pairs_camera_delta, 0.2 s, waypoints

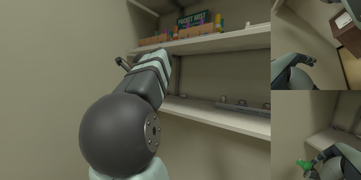R -33 22 535, -55 72 42, 48 -14 87, 8, tips 14 24 104, 14 52 106, 5 38 53, -8 36 47. L -221 412 67, -1 98 18, -26 17 -95, 81, tips 13 11 103, 20 -90 104, 5 -90 105, -8 -34 55. Base. Head -70 10. Camera 892, 0 -99 -16

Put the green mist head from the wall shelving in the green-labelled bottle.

R: position x=+4 y=+7 z=+23 rotation rx=-1.0 ry=+0.0 rz=+0.2 grip=-8 thumb thumb_x=+1 thumb_y=+16 thumb_z=-5 index index_x=+2 index_y=-15 index_z=-5 middle middle_x=+0 middle_y=+0 middle_z=+0 ring ring_x=+0 ring_y=+0 ring_z=+0 | L: position x=+3 y=-2 z=+17 rotation rx=-0.9 ry=+0.0 rz=+0.1 thumb thumb_x=+0 thumb_y=-1 thumb_z=+0 index index_x=+0 index_y=+1 index_z=+0 middle middle_x=+0 middle_y=+1 middle_z=+0 ring ring_x=+0 ring_y=+0 ring_z=+0 | base forward=-2 left=+5 turn_left=+0.7 | head pan=+0.1 tilt=+0.1
